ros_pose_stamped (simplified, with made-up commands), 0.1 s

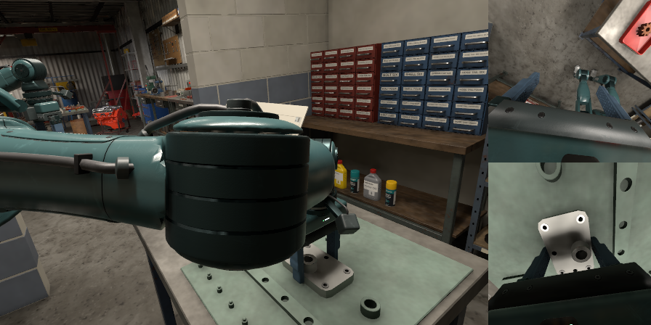R 418 -460 15, 0 1 -100, -92 38 1, 76. L 337 319 214, 0 0 -100, 0 -100 0, 110. Base. Camera 11 -631 376, 75 57 -33, 58 -81 -10
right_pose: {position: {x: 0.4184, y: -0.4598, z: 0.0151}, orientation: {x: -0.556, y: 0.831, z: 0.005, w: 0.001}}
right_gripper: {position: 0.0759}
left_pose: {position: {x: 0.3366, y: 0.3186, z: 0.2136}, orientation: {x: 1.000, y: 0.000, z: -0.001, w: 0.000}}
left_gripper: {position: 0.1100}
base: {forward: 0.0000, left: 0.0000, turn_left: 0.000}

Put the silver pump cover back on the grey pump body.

right_pose: {position: {x: 0.4184, y: -0.4598, z: 0.0171}, orientation: {x: -0.556, y: 0.831, z: 0.005, w: 0.001}}
right_gripper: {position: 0.0658}
left_pose: {position: {x: 0.3368, y: 0.3185, z: 0.2135}, orientation: {x: 1.000, y: 0.000, z: -0.001, w: 0.000}}
